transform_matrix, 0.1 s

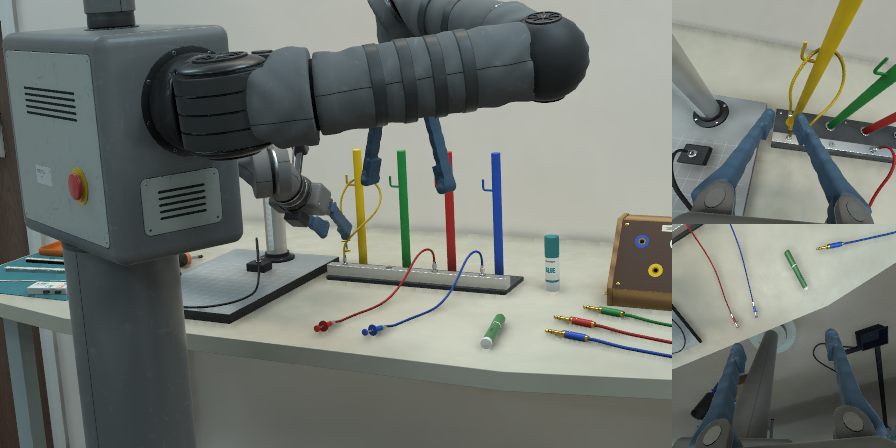R 398 -119 257, 0 0 -100, 20 -98 0, 124. L 555 292 95, 74 35 -58, 43 -90 0, 30. Camera -605 -1347 559, 57 79 -22, 81 -59 -6
right matrix: 0.979 0.205 -0.001 0.398 0.205 -0.979 0.000 -0.119 -0.001 0.000 -1.000 0.257; gripper: 0.124
left matrix: 0.523 0.431 0.735 0.555 0.248 -0.902 0.353 0.292 0.815 -0.003 -0.579 0.095; gripper: 0.030

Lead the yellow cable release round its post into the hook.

right matrix: 0.979 0.204 -0.001 0.382 0.204 -0.979 0.001 -0.165 -0.001 -0.001 -1.000 0.257
left matrix: 0.642 0.431 0.634 0.508 0.308 -0.902 0.301 0.266 0.702 0.002 -0.712 0.119; gripper: 0.020
